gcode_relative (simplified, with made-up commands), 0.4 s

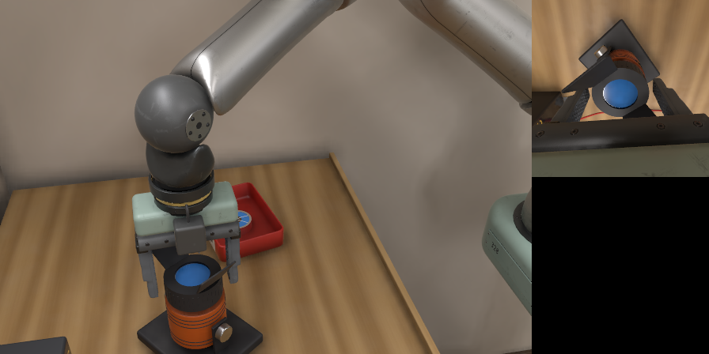R 613 76 115, 0 0 -100, -100 -8 0, 86. Camera 600 577 591, -13 -82 -56, -99 16 -1

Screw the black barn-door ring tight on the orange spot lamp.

G91 G1 X-0.3 Y-0.1 Z58.1 A-0.1 B-0.5 C1.5 S86.0
